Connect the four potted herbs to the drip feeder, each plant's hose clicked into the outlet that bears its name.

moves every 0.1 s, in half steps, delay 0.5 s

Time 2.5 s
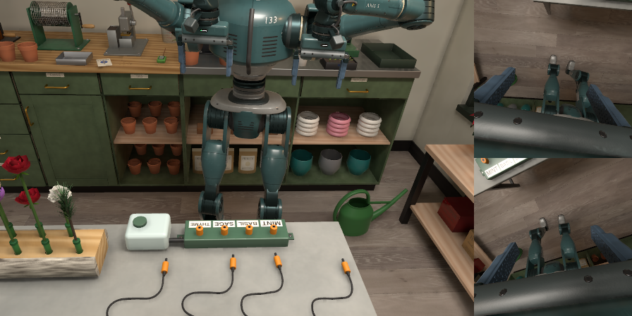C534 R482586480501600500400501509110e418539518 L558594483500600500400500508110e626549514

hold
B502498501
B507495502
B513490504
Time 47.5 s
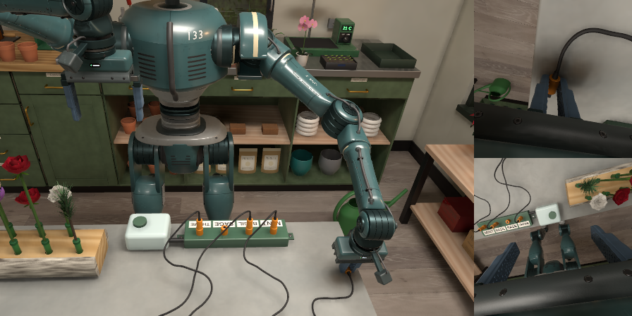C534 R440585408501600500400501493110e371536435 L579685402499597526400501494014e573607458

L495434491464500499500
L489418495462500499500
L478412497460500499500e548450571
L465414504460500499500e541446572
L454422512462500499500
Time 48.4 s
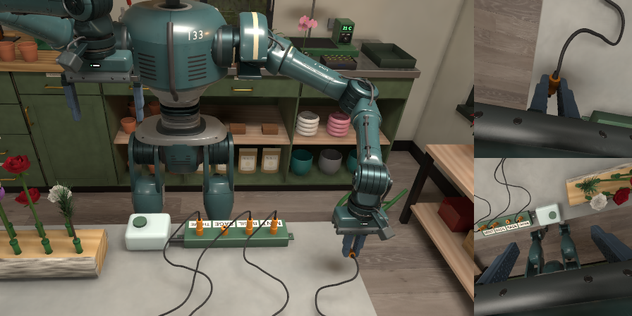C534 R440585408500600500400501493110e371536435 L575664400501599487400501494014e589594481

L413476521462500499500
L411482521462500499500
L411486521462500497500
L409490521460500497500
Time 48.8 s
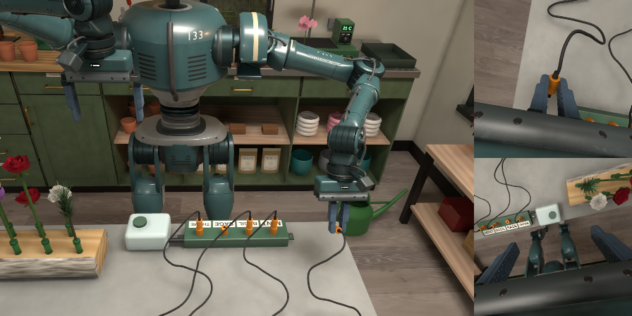C534 R440585408500600500400501493110e371536435 L562649403504591459400501494014e593586493

L409494521458498499500
L411498519460498499500
L413500519460500497500e455600472
L413506521460500497500e444604479
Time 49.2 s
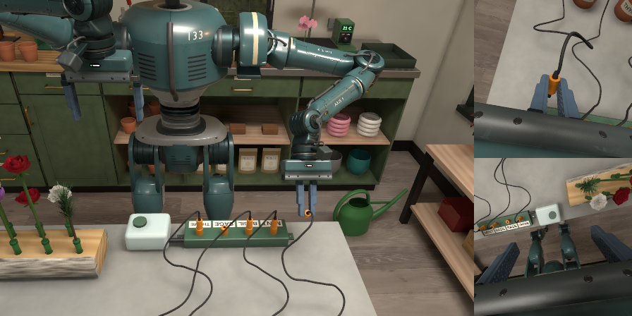C534 R440585408500600500400500493110e371536435 L545645408504578437400500494014e593586495

L414514523462500497500e435604488
L418526526466498498500e430600497
L434542524474498497500e437578504
L451556518484500498500e453552508
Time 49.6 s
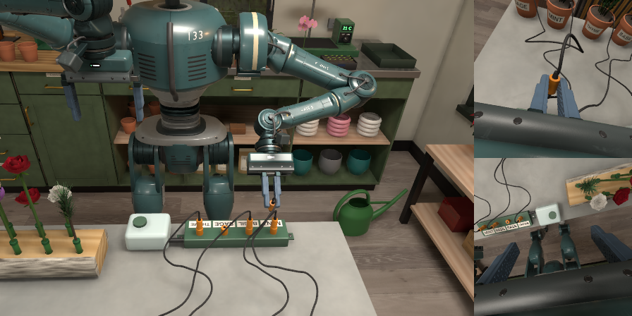C534 R440585408500600500400500493110e371536435 L525643412506556418400500493014e589602490

L472558513492502499500e471530508
L489552507
L498536502
L498522500
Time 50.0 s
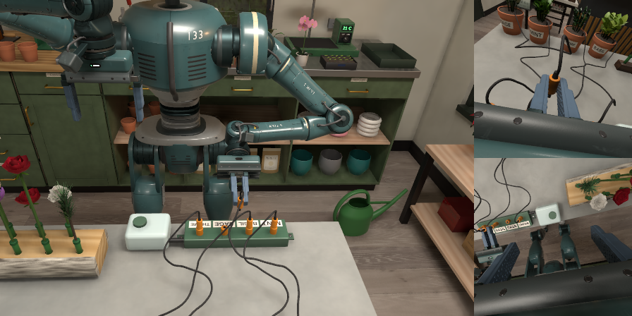C534 R440585408500600500400500493110e371536435 L504648418507530405400499492014e572628487

L500510500
hold
hold
hold
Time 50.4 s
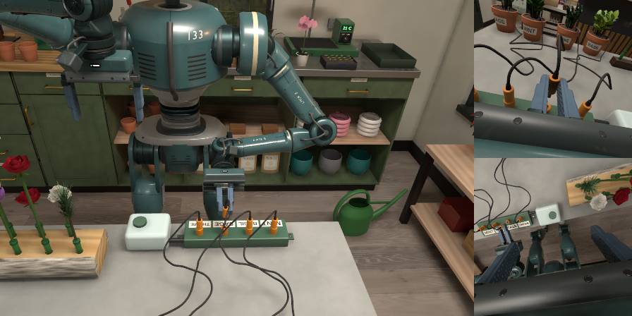C534 R440585408500600500400500493110e371536435 L499660421507524403400500493014e568632489

L500504498
L500510498
L500514500
L498516502
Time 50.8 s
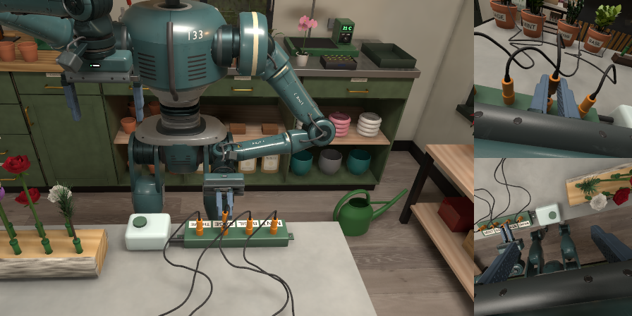C534 R440585408500600500400500493110e371536435 L499661421507525403400500493014e567633489

L500518502502500500500
L502518502504500501500
L502518500
hold
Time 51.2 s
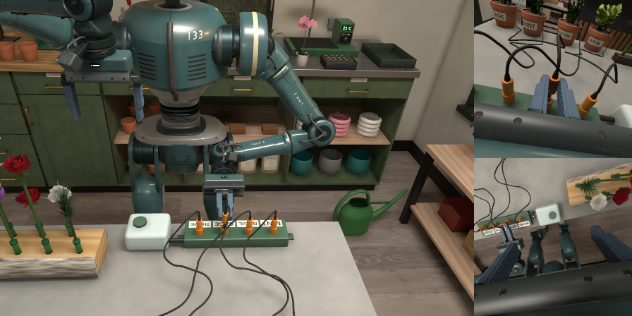C534 R440585408500600500400500493110e371536435 L499663421507525403400500493014e567633489

hold
hold
hold
L502514500
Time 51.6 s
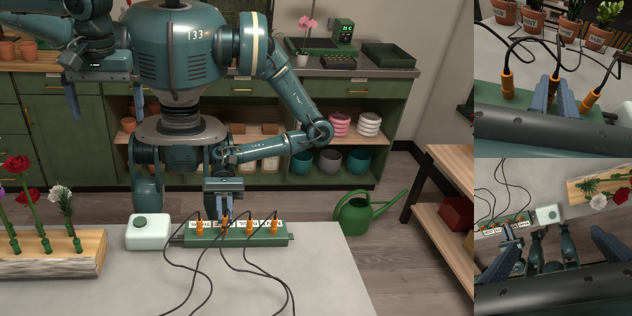C534 R440585408501600500400501493110e371536435 L499665421507525403400500493014e567633490

L502520502506500499500
L502524502
L502528502508500499500
L503534504510500501500
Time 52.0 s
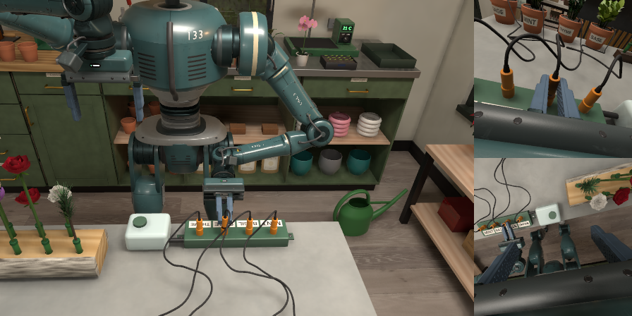C534 R440585408500600500400501493110e371536435 L499666421507525403400500493014e566634490

L503538504
L503538504512500500500
hold
hold
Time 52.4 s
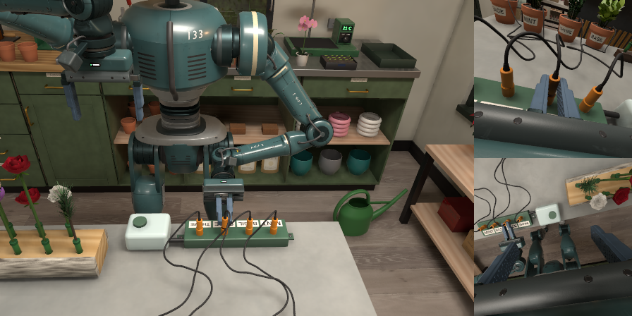C534 R440585408501600500400501493110e371536435 L499666421507525403400500493014e566634490

L503530504
L503528504
L502520502506500499500
L502512500504500499500e501498492
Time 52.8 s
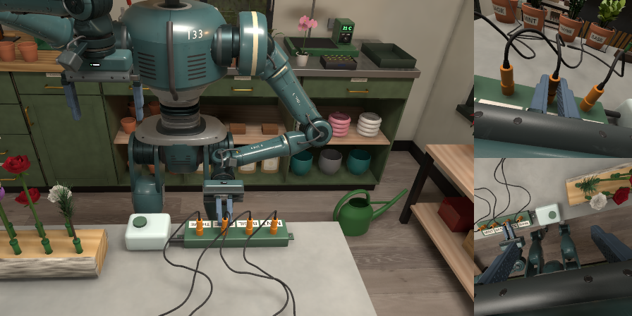C534 R440585408501600500400501493110e371536435 L499668421507525403400499492014e566634490

L500504498502502498500
L500498498500502500500
L500496498498500500500
hold
hold
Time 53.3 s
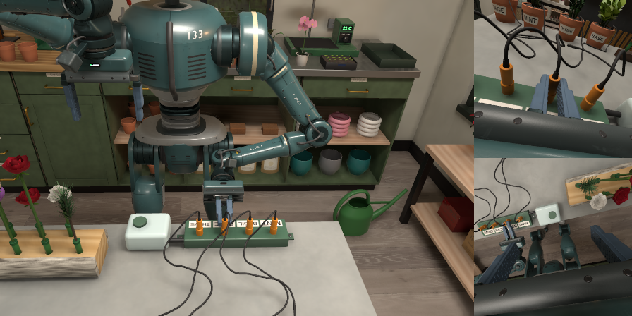C534 R440585408501600500400501493110e371536435 L499668421507524403400500492014e566634490

L500496498498500500520
L500498498
hold
L499500504
L498488514502500500500
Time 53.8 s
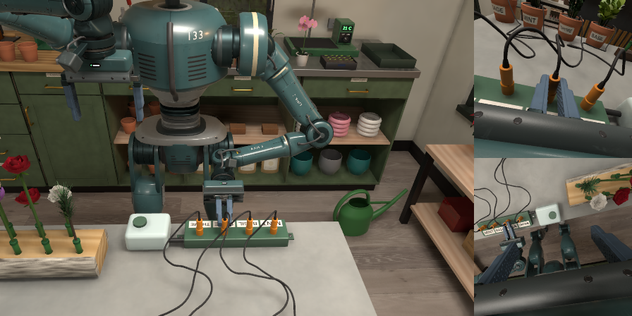C534 R440585408500600500400500493110e371536435 L499668421507525403400500493014e566634489

L499472524502500500526
L499448522
L500430516
L499428508502500500500e509490493
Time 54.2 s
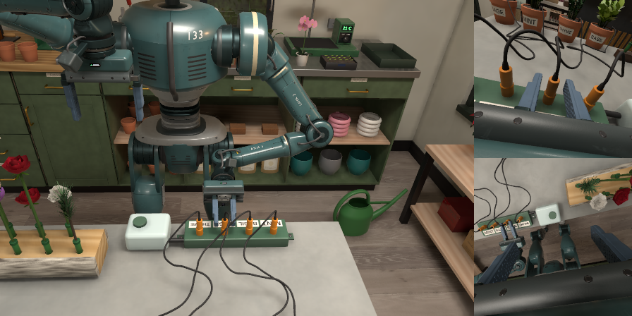C534 R440585408500600500400500493110e371536435 L499667421507524403400500493034e566634489

L499438504e505492489
L500456500
L500474500500500500500
L500488500
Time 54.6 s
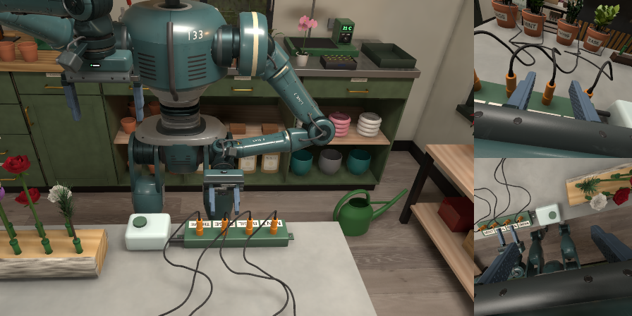C534 R440585408500600500400500493110e371536435 L499657425507525403400500493060e568632491

hold
hold
hold
hold
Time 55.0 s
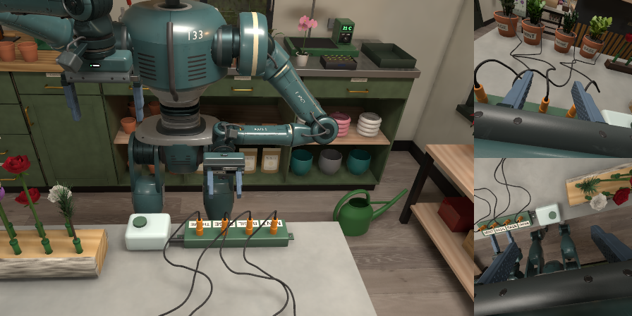C534 R440585408500600500400500493110e371536435 L499647426507526404400500493060e569631490

L500500500
hold
hold
hold
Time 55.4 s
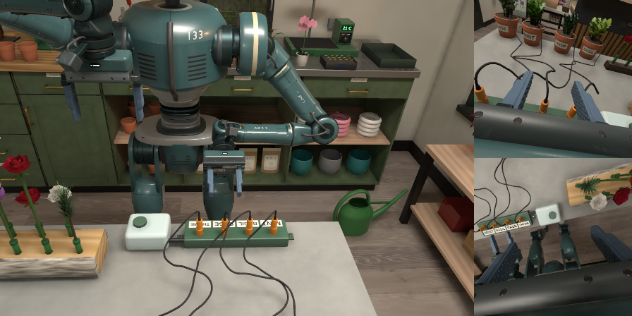C534 R440585408500600500400500493110e371536435 L499646426507526404400500493060e569631489

hold
hold
hold
hold
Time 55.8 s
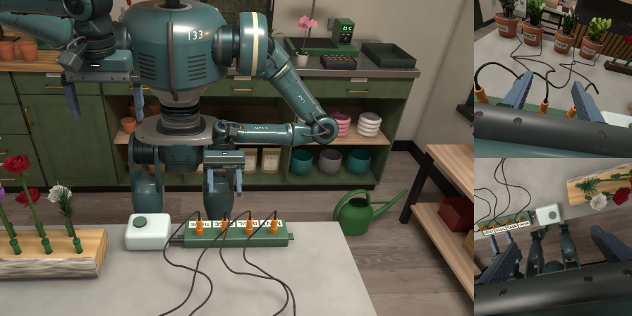C534 R440585408500600500400500493110e371536435 L499646426507526404400500493060e569631489

done
